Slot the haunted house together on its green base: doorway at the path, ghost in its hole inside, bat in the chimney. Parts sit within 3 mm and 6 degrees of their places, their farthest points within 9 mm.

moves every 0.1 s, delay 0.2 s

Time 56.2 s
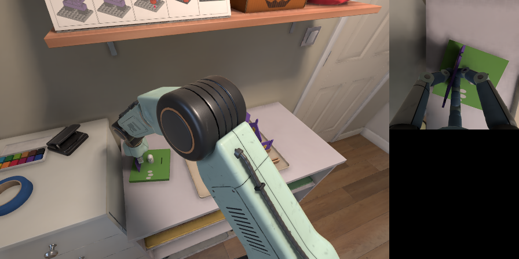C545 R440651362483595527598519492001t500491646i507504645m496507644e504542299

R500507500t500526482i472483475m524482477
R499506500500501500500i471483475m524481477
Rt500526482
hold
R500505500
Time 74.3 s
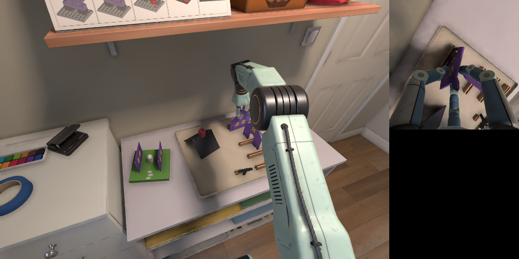C545 R559641423523597513545501411021t500482646i516509646m484509646e548561331

Rt500502501i498499501m502499501
Rt500504500i497498500m503498500
R500500500t500505500i496498500m504498500
Rt500505500i496498500m504498500
Rt500499500i501500500m504497500
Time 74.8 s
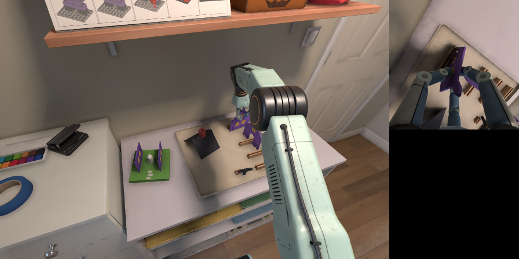C545 R560642423523596513545501411009t500488647i511507646m488507646e548562331

R500499500t500503498i498498498m502498498
R500491500t500507497i494495496m506496496
R500481500t500510495i490494494m509494494
R500477500t500510495i489493494m510494494
R500478500i491494495m509493494
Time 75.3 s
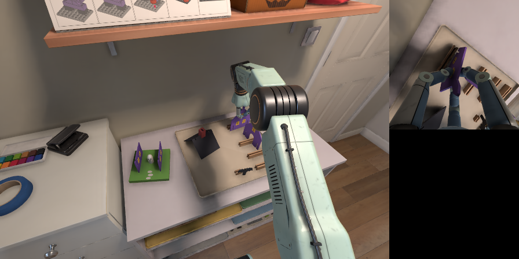C545 R559640423523596513545501411005t500490647i509506646m491506646e548562331

R500486500
Ri491494495
hold
hold
R496495494498496500500t500511494i489491492m512492492
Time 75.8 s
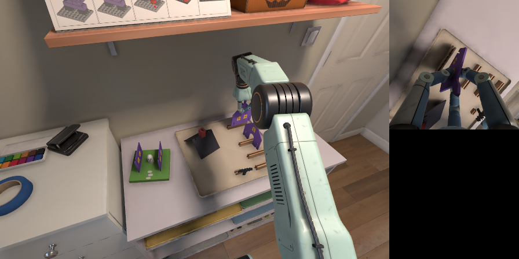C545 R560632423523596513545501411003t500491646i508506645m492506646e548559330

R492490488497491501500t500519488i479486484m522487484
R488485482496487501500t500526482i472482475m529482475
R485481477496484501500
R483481475495482501500
R483484474495482502500i474482476m526482476
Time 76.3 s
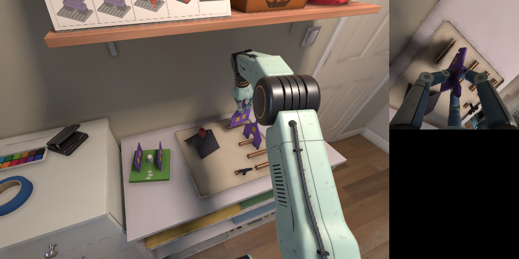C545 R556628417520597512558498419000t500492646i506505645m494505645e547553326

R482488475495482502500
R483492475495482502500
R482496475495482502500
R482498476496482502500
R481498476496482502500
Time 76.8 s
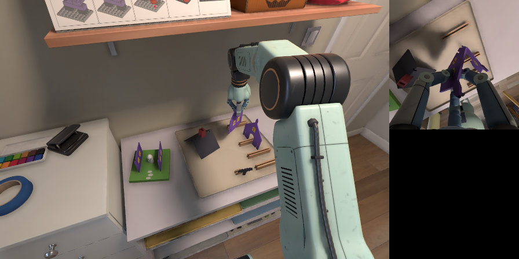C545 R547621403514598510582494443000t500492646i506505644m494505645e545538315

R481497476496482502500
R480497477496482502500
R480498478497482503500
R479498479497482503500i475481476
R478498480497481502500
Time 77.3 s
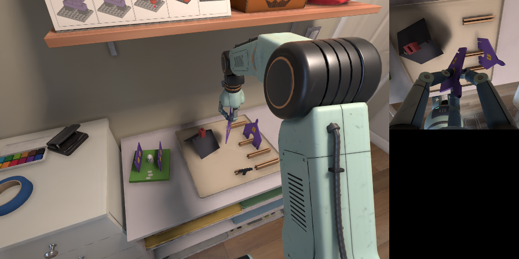C545 R536620390509599507597493475000t500492646i506505644m494505645e542530306

R477498481497481502500
R476497481497481503500
R475498483498482503500
R474498485498482503500
R473498487498482503500
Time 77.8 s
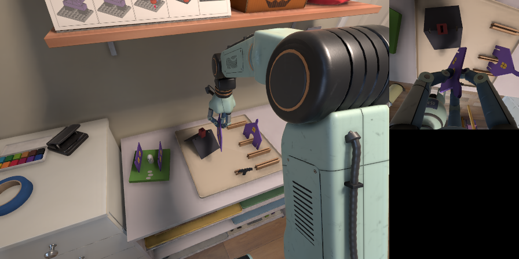C545 R524619379502600504599497510000t500492646i506505644m494505645e540525298

R472498488499481504500
R472497490499482504500i475480476m525481477
R471497492499482503500
R470498495499481503500
R470498496500481504500
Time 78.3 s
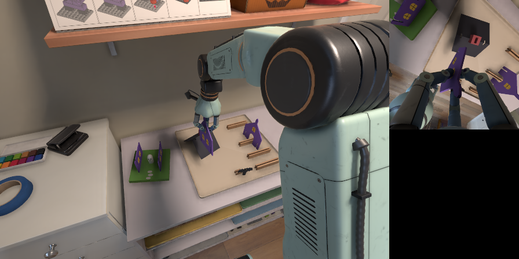C545 R509618372496600502590503543000t500492646i506505644m494505645e537523295

R470498497500482504500
R470498499500482504500
R470498500500481504500
R469498501501481504500
R470498502501482504500
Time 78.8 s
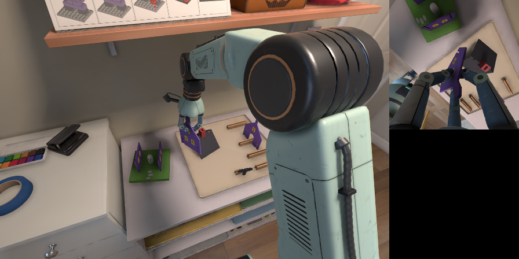C545 R492617370490599499569508572000t500492646i506505644m494505645e533525296

R470499503501482504500
R471499504501482504500
R471499504502482504500
R470500505502482505500
R469501505502482505500
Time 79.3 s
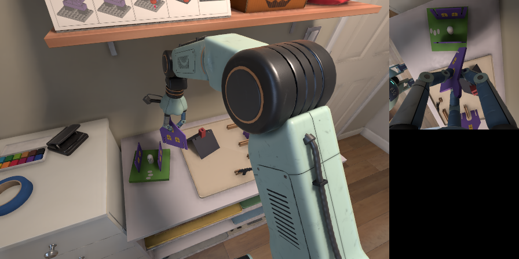C545 R476616371484599496540510591000t500492646i506505644m494505645e527529300

R470502505502482505500
R470502506503482505500
R471503506503483504500
R473505505503484504500
R478508504503487504500i476479476m524480477
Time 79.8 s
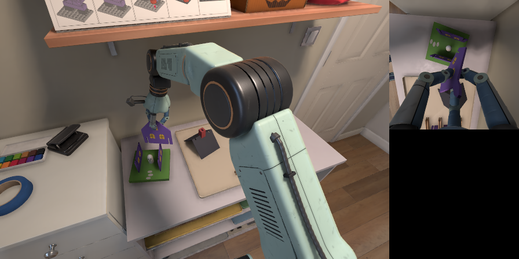C545 R459616373477597494506508600000t500492646i506505644m494505645e520537305

R485510503502491503500
R492507502501495502500
hold
hold
hold
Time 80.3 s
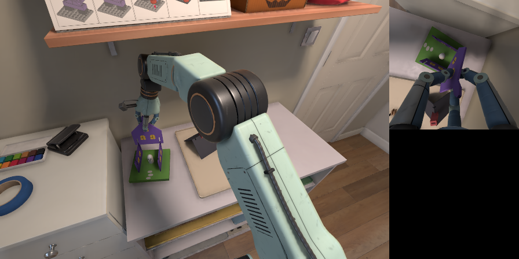C545 R450620375474596493488504599000t500492646i506505644m494505645e515544309

R500503499502501500500
R500506499503502500500
R500508499
R500510500501501500500
R499513500
R498518500500500499500
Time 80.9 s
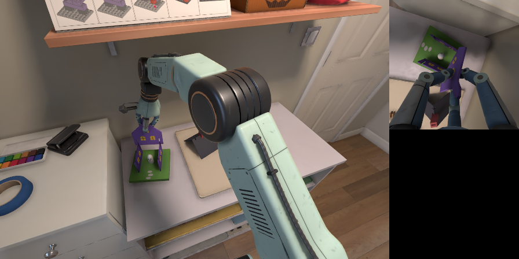C545 R450622375474596496490501599000t500492646i506505644m494505645e515542308

R497521500i474483476m527483475
R496523499
R496523499
hold
R495522498
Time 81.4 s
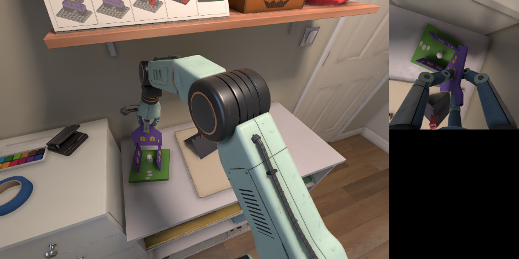C545 R450624376473596498490499600000t500494644i505507643m495506644e514542309

hold
R495520498
R496511498
R497502498
R497499499
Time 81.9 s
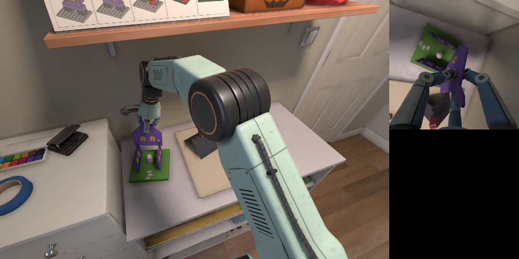C545 R450624376473596498490500600000t500494643i505507643m495507644e514542309

R498496500
hold
R501496500
hold
hold
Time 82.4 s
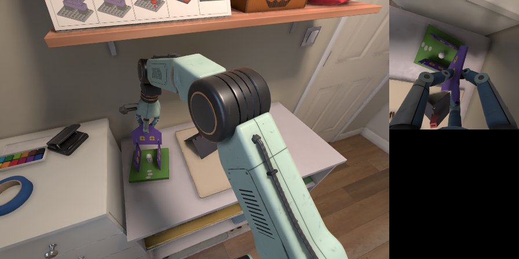C545 R450622375474596497490501599000t500493645i505506644m494506644e515542308

R498500500500499497500
R495502500500498494500
R493503500501498492500
R494503500501499493500
R497505500500499496500i474482477m526482476
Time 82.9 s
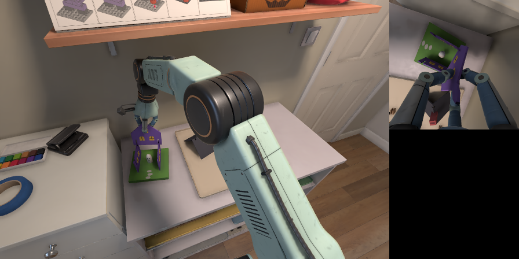C545 R449623375479598496488501599000t500493645i505506644m494506644e513544308

R499508500
hold
R500504499
hold
hold
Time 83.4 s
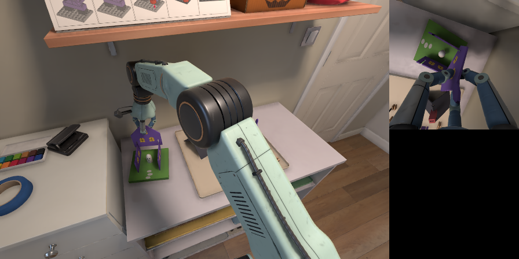C545 R448625375484599497487501599000t500493645i505506644m494506644e510548309

R501508500500500501500
R502514500500499503500
R503518500499499503500
R503524500499499502500
R503530500t500523485
R504535500498500499500m525481478
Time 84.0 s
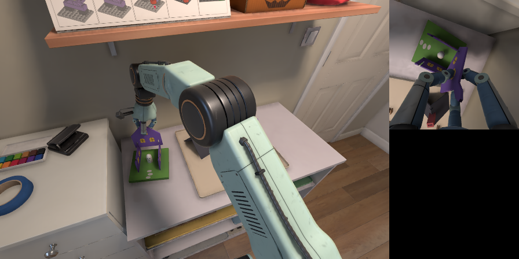C545 R448626375480598497486500599000t500493644i505507644m495506643e511547310

R505540501
R505544501
R499502504500500500500
hold
R498489501501500501500m525481477
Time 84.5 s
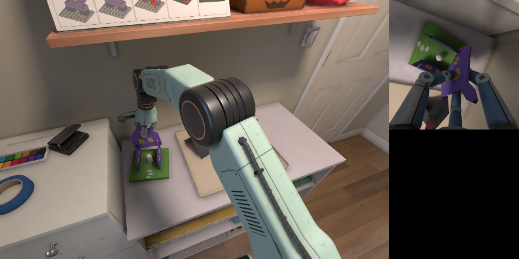C545 R447633376479598497486500599000t500495643i506508644m497508643e510548311

Ri473481475
hold
hold
R505497507495499506500
R508496513490499511500
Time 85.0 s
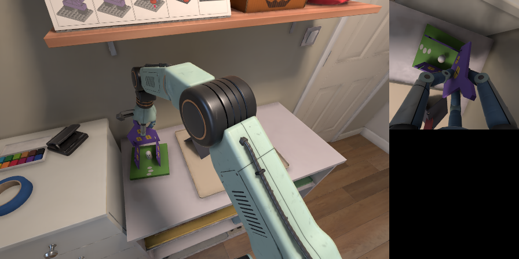C545 R447629375478597498486499599000t500493645i506507645m497507644e511547309

R507497512492499509500
R503499504t500524484
R500503499
R500509499
R500512500
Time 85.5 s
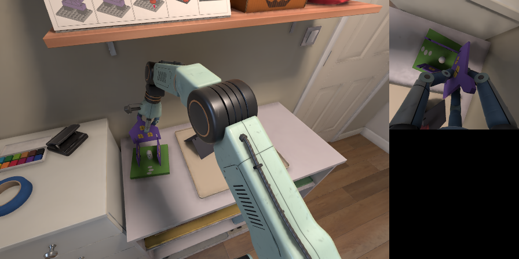C545 R449628379468594489485507599000t500493645i507506645m497507644e514551314

R500511500
R500507499
R500505499
R500504499499500500500i472481475
hold
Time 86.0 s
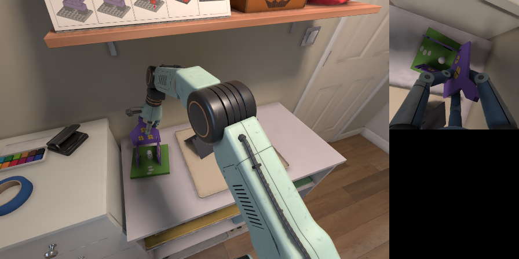C545 R449631379467594489485506599000t500494645i507507645m497507644e514552315

hold
R500507501500501500500
R500509502501503499500
R500509502501503499500
R499509501501502499500
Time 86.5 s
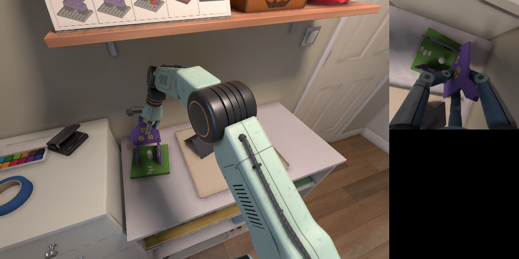C545 R449632380467594489485506599000t500494645i506507645m497507644e514552315

hold
R499507499
hold
hold
R500502498506500500500
R500497497512499500500
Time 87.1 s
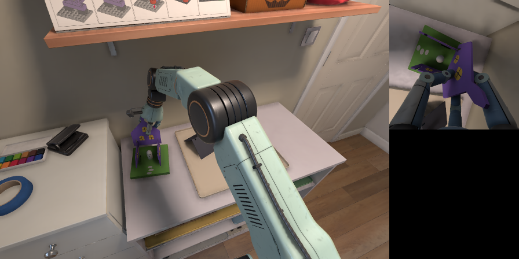C545 R449633381467594492489505599000t500494644i506507645m497507644e514552315

R500496497509499500500
R500498500
R501504502501500500500
R500508501
R500510499
